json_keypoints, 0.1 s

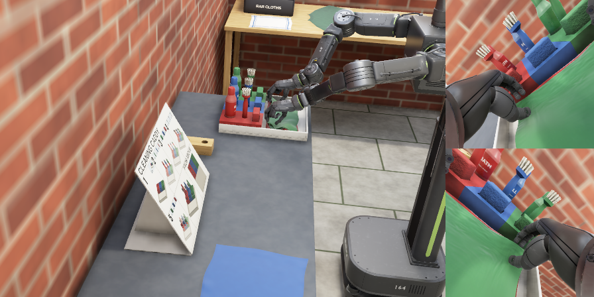R 633 -85 44, 34 0 -94, 94 0 34, 25, tips 13 21 105, 20 58 106, 6 58 106, -8 34 55, -18 33 50. L 633 108 44, 34 0 -94, -94 0 -34, 24, tips 12 -21 104, 20 -57 105, 5 -58 105, -8 -34 56, -18 -33 50. Base. Camera 623 2015 996, 9 -86 -50, -99 -13 4
{"right": {"points": [592.1, -85.4, 156.8, 611.8, -85.4, 36.3, 653.7, -85.3, 51.4], "thumb": [12.6, 20.9, 104.6], "index": [20.2, 58.0, 105.7], "middle": [5.7, 58.2, 105.6], "ring": [-8.4, 34.2, 55.4], "little": [-18.1, 33.0, 49.7]}, "left": {"points": [591.9, 107.9, 156.3, 611.9, 107.8, 35.9, 653.8, 107.9, 51.1], "thumb": [12.4, -20.5, 104.4], "index": [19.6, -57.4, 105.0], "middle": [5.3, -57.7, 105.2], "ring": [-8.4, -34.0, 55.5], "little": [-18.0, -32.8, 50.5]}, "base": [0.0, 0.0, 0.000]}

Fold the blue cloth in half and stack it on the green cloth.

{"right": {"points": [592.2, -85.6, 168.6, 609.4, -85.3, 47.8, 651.6, -85.2, 62.0], "thumb": [12.6, 20.7, 104.7], "index": [20.3, 58.7, 105.5], "middle": [5.6, 57.8, 105.6], "ring": [-8.4, 34.2, 55.5], "little": [-17.9, 33.1, 49.8]}, "left": {"points": [592.8, 108.0, 167.4, 609.4, 107.8, 46.5, 651.6, 108.0, 60.5], "thumb": [12.3, -20.6, 104.4], "index": [19.9, -58.1, 104.7], "ring": [-8.4, -34.0, 55.7], "little": [-17.9, -32.9, 50.5]}, "base": [0.0, -0.1, 0.000]}
